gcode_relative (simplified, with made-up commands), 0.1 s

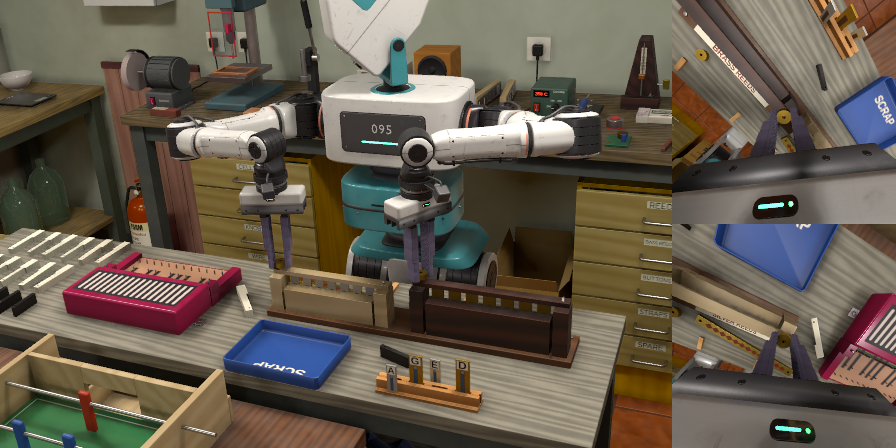R 424 -132 118, 0 0 -100, 29 -96 0, 24. L 423 181 138, 0 0 -100, 86 -50 0, 24. Base. Camera 1779 689 906, -81 -41 -41, -42 91 -8

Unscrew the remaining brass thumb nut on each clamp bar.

T1 G91 G1 X0.0 Y0.0 Z0.0 A0.0 B0.0 C12.0 S0.1
T2 G91 G1 X0.0 Y0.0 Z0.0 A0.0 B0.0 C11.7 S0.0
